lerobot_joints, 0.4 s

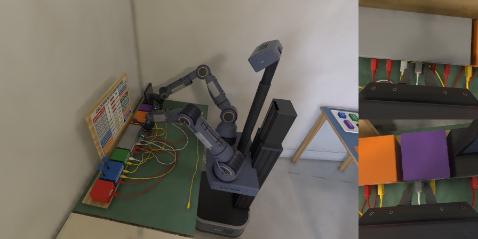R joints 11 40 9 84 -41 34 21, 631 -267 51, 42 0 -91, 0 -100 0, 26. L joints -27 54 -10 76 -32 38 42, 633 22 51, 42 0 -91, 0 -100 0, 26. Torso joints 398. Base. Camera 252 860 988, 11 -76 -65, -98 -18 4
{"right_j1.pos": 10.5, "right_j2.pos": 40.3, "right_j3.pos": 9.1, "right_j4.pos": 84.1, "right_j5.pos": -41.1, "right_j6.pos": 34.5, "right_j7.pos": 20.7, "right_grip.pos": 23, "left_j1.pos": -27.5, "left_j2.pos": 54.2, "left_j3.pos": -9.7, "left_j4.pos": 75.8, "left_j5.pos": -31.9, "left_j6.pos": 37.7, "left_j7.pos": 41.8, "left_grip.pos": 23, "t1.pos": 398.1, "forward.pos": 0.0, "left.pos": 0.0, "turn_left.pos": 0.0}

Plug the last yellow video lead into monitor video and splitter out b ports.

{"right_j1.pos": 10.0, "right_j2.pos": 36.8, "right_j3.pos": 9.3, "right_j4.pos": 86.0, "right_j5.pos": -40.2, "right_j6.pos": 36.3, "right_j7.pos": 21.2, "right_grip.pos": 23, "left_j1.pos": -29.0, "left_j2.pos": 50.8, "left_j3.pos": -10.1, "left_j4.pos": 77.9, "left_j5.pos": -31.6, "left_j6.pos": 39.6, "left_j7.pos": 42.7, "left_grip.pos": 23, "t1.pos": 398.1, "forward.pos": -0.3, "left.pos": 0.0, "turn_left.pos": 0.0}
